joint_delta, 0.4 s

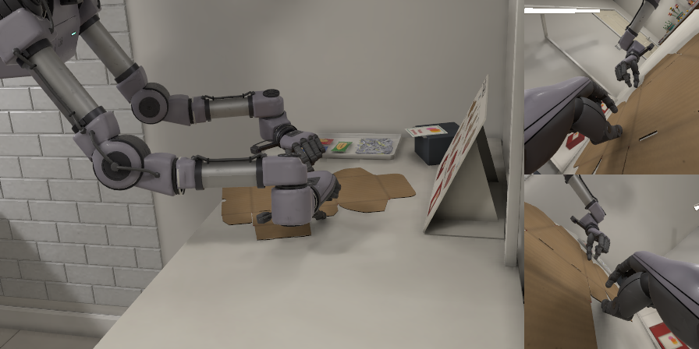R joints 26 11 62 86 -71 -99, 598 -145 25, 38 53 -76, 17 77 62, 11, tips 15 28 123, 22 66 125, 5 44 74, -11 40 66, -27 38 60. L joints 25 0 65 77 -66 -97, 598 46 28, 38 -55 -74, -16 75 -64, 12, tips 15 -28 124, 22 -66 126, 5 -43 74, -11 -40 66, -27 -38 60. Torso joints 477. Base. Camera 454 -1482 588, 1 94 -34, 100 -4 -8

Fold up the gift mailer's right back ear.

R495484511482507508502t500498501i500500500m500500501r500500499l500499500 L500501494502501495510t500510501i500500500m500500500r500500500l500500500 B500500500
